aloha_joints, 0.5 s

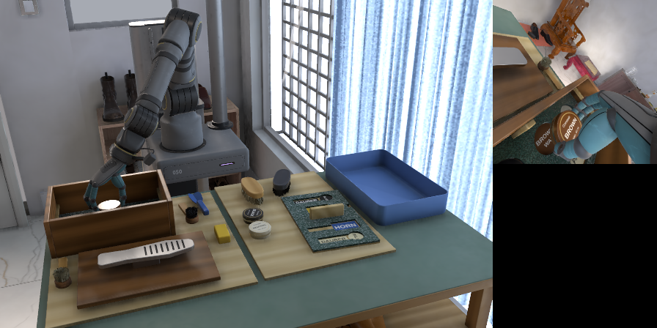R joints -12 25 -40 112 -30 31 81, 429 -251 93, -1 0 -100, 16 -99 0, 47, tips 13 9 105, 18 69 105, 4 69 105. Torso joints 509. Base. Camera 1516 -239 659, -87 27 -41, 31 95 -3
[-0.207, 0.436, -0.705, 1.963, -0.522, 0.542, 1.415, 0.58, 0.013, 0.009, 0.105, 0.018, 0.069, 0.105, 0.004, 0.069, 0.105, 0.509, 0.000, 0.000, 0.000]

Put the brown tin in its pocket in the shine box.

[-0.204, 0.594, -0.690, 1.963, -0.511, 0.442, 1.492, 0.40, 0.014, 0.023, 0.103, 0.018, 0.060, 0.105, 0.003, 0.063, 0.104, 0.509, 0.000, 0.000, 0.000]
